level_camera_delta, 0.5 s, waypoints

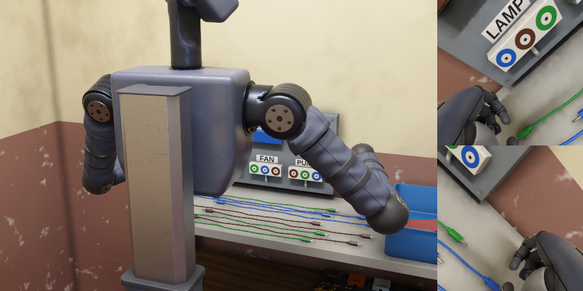R 443 619 1429, 11 99 -1, 33 -3 94, 8, tips 17 30 107, 18 63 108, 6 44 74, -10 40 66, -21 39 59. L -102 628 1680, -9 99 7, -40 3 -91, 8, tips 17 -30 106, 18 -64 108, 6 -43 75, -10 -40 66, -21 -39 60. Base. Camera 673, 0 28 96, 100 2 0

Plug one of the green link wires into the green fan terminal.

R505518498501501502501t500500500i500500500m500500500r500500500l500500500 L504509509499498498501t500500500i499500500m500500500r500500500l500500500 B500500500
